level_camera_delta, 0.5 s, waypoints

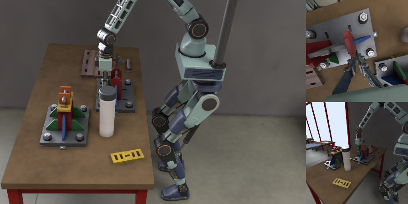R -146 1001 1554, 0 100 -1, 9 -1 -100, 9. Base. Camera 1839, 6 56 82, 99 -10 0

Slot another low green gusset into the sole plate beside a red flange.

R509512501500500501491 B500500500
